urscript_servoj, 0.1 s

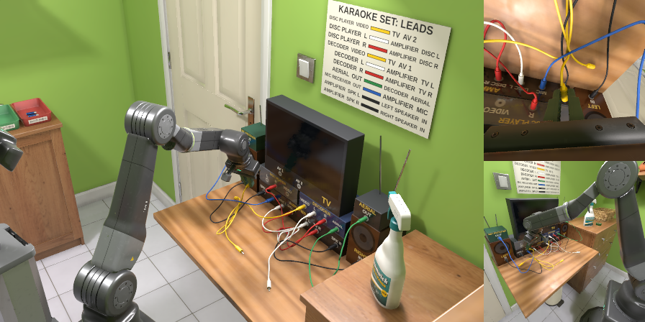R joints -12 40 72 0 42 1, 709 65 919, 42 8 -91, -18 98 1, 11. Torso joints 365. Base. Camera -393 -850 1822, 66 57 -49, 65 -76 -1
servoj([-0.2010, 0.6999, 1.2646, -0.0051, 0.7367, 0.0237])
rq_move(230)
set_torso([0.365])
set_base([0.000, 0.000, 0.0000])

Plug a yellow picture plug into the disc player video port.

servoj([-0.1641, 0.6727, 1.2995, -0.1122, 0.7477, 0.2499])
rq_move(255)
